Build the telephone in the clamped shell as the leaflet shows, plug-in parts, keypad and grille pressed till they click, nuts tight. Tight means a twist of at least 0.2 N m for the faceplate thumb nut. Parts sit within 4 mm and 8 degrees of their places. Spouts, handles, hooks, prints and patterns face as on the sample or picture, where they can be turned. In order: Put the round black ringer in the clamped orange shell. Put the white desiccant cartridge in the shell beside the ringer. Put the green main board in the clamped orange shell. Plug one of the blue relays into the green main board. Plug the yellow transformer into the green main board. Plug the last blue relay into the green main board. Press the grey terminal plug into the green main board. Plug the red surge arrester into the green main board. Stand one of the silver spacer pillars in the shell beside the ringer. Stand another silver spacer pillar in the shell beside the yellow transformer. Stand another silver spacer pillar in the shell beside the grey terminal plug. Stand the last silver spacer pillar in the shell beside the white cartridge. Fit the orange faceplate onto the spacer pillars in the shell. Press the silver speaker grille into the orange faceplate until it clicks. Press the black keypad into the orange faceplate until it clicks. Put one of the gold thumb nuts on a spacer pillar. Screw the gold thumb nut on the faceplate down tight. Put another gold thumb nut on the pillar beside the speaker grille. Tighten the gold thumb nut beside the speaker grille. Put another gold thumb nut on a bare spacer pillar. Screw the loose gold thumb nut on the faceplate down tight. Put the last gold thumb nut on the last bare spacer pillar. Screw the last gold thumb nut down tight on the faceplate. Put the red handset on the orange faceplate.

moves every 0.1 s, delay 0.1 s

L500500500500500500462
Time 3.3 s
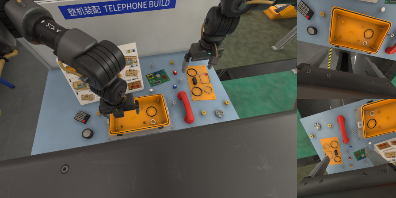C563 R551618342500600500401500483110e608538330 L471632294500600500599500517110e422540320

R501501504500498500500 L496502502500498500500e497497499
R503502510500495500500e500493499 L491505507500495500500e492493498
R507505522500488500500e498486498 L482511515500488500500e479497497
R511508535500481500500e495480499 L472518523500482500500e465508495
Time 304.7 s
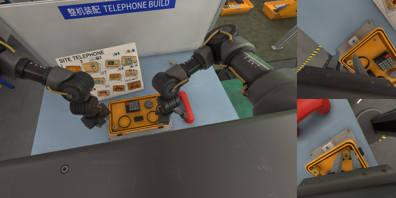C563 R517673302500600500483500402026e561581338 L441663295500600500572500570041e390564311

R501500500500498500500e500500500
R500500500
hold
hold
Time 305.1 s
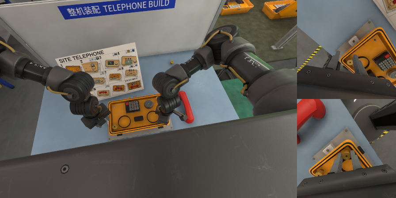C563 R517673302500600500476500403026e561582338 L441663294500600500572500570041e390564311

hold
R500500500500507500500e496494502
R500500500500514500500e493490503
R500500500500519500500
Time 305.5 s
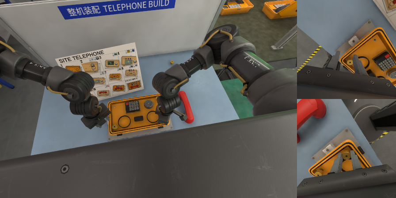C563 R517673302500600500473500404026e560581339 L441663295500600500572500570041e390564311

R500500500500519500500
R500500500500514500500
hold
hold
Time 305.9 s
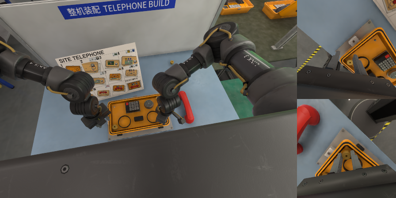C563 R517673302500600500454500411026e559580339 L441663294500600500572500570041e390564311

hold
R500500500500501500517
hold
hold
hold
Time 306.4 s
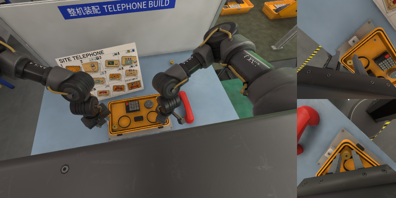C563 R517673302499600500454500411043e559580339 L441663294500600500572500570041e390564311

hold
hold
R500493500 L497495499500499500500
R502485501500498500500 L492491498500497500500
R509477509500493500500 L479487496500492500500
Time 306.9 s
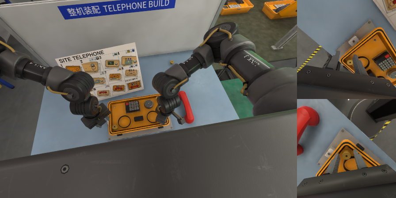C563 R517671302500600500453500411043e559578339 L440662294500600500571500570041e389562310

R519475519500488500500 L465487493500487500500
R532480534500481500500e550469504 L450487491500482500500
R542488543500475500500 L443489490500479500500
R548495549500472500500 L444490490500479500500e439493444
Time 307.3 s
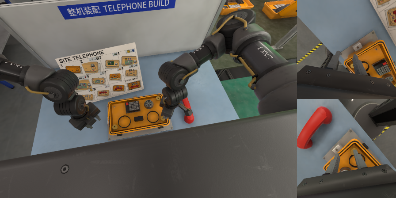C563 R523664309499600500467500406043e569570341 L429658292500600500560500580041e376558303

R549498550500471500500 L449491490500480500500e447495443
R549500550500470500500 L458492492500484500500e459495450
R548500549501470500500 L466494494500487501500
R546500547501472500500 L476496496499491501500
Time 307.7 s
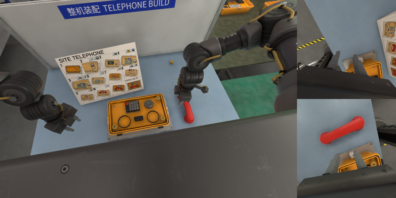C563 R544662331500600499509500400043e599561335 L407654289501600500535499594041e353555279

R542500543501475500500 L485498497499494501500
R535500536500479500500e519489491 L493499499
R527500528500483500500
R518501520501488500500
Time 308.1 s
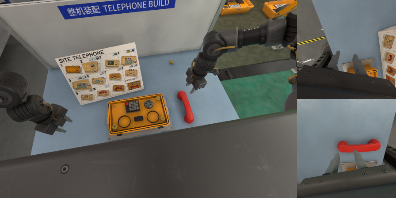C563 R558662345500600500537500407043e606558331 L402653287500600500528501596041e350554274

R512502512501493499500
R506502506
R502501502500499500500 L500500500
hold
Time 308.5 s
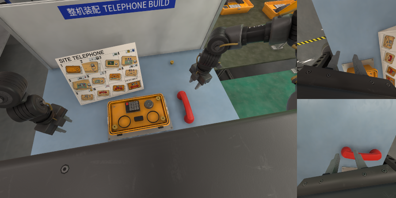C563 R564663351500600500547500412043e608557330 L402653287500600500528501596041e350554275

hold
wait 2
B500500501
B503500510
B508500526
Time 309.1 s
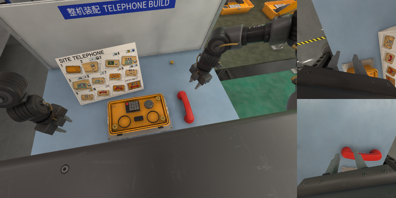C563 R564663351500600500548500412043e609557330 L401653288500600500528501596041e350554275

R499500501 L499500500 B513501545
R497500502 L497501501500500499500 B516501559
R496500502 B518501566
B518501565
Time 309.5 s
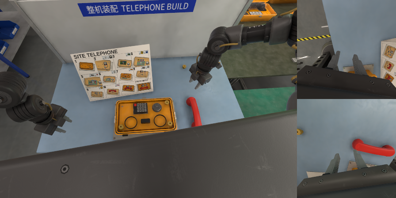C564 R563663350500600500548500412043e608557330 L401653287500600500528500596041e350554273

L500500498 B517501559
L502499498 B513501547
B509500530
R502500499 L502499500
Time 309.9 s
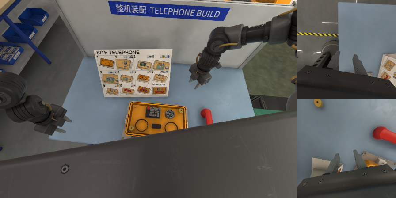C564 R563663351500600500548500412043e609557330 L402653287500600500528500596041e350554273

L502499500
hold
hold
R500500500
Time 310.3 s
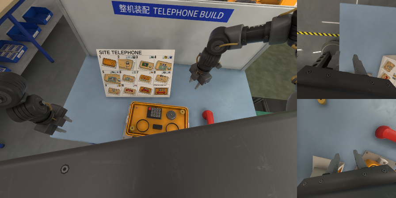C563 R563663351500600500548500412043e608557331 L401653288500600500528500596041e350554274

hold
hold
hold
R506502505500496500500
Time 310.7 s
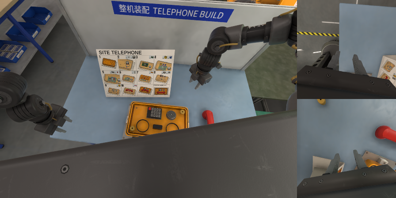C563 R564663351500600500548500412043e609557330 L402653287500600500528500596041e350554274

R513505512500490500500
R525510523500481500500
R535515534500473500500e505509496
R544519542501466500500
